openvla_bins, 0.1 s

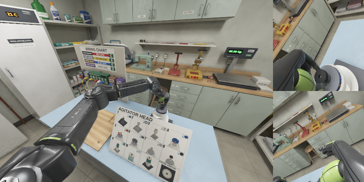R 504 73 213, -60 -5 80, 77 -30 56, 96, tips 15 -12 123, 21 106 124, 4 106 125, -13 107 122, -28 104 102. L 185 102 647, -1 84 55, -88 25 -41, 16, tips 15 -25 124, 15 -68 125, 7 -45 63, -10 -41 56, -21 -42 51. Base. Camera 646, 0 -85 -53

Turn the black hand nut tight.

128 128 128 128 128 128 255 128 128 128 128 128 128 128 128 128 128 128 128 128 128 128 128 128 128 128 140 136 3 128 128 128 128 128 128 128 128 128 128 128 128 128 128 128 128 128 128
